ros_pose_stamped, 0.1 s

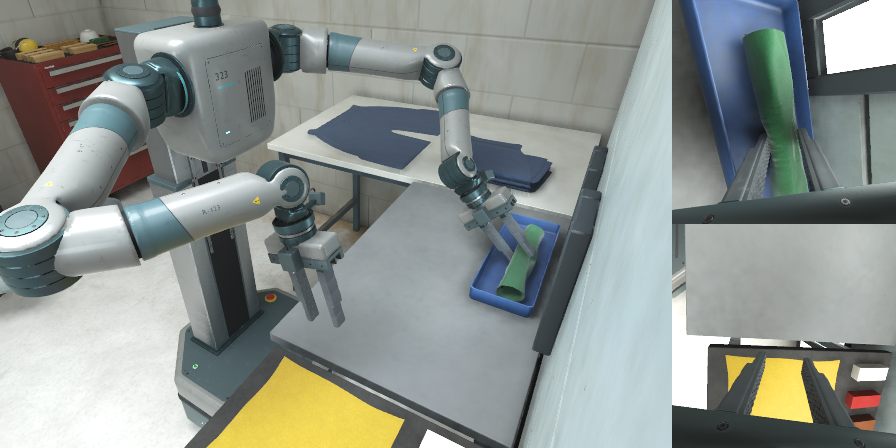R 558 -295 127, 27 0 -96, 96 0 27, 49. L 796 200 34, 71 2 -71, 70 2 71, 38. Base. Camera 905 -759 707, -47 69 -55, 84 55 -3
right_pose: {position: {x: 0.5585, y: -0.2952, z: 0.1271}, orientation: {x: 0.700, y: 0.701, z: 0.095, w: 0.094}}
right_gripper: {position: 0.0492}
left_pose: {position: {x: 0.7959, y: 0.2001, z: 0.0340}, orientation: {x: 0.644, y: 0.661, z: 0.274, w: 0.269}}
left_gripper: {position: 0.0382}
base: {forward: 0.0000, left: 0.0000, turn_left: 0.000}

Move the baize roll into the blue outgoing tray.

right_pose: {position: {x: 0.5586, y: -0.2950, z: 0.1271}, orientation: {x: 0.700, y: 0.701, z: 0.095, w: 0.094}}
left_pose: {position: {x: 0.7924, y: 0.2000, z: 0.0379}, orientation: {x: 0.644, y: 0.662, z: 0.274, w: 0.268}}
left_gripper: {position: 0.0383}
base: {forward: 0.0000, left: 0.0001, turn_left: 0.000}
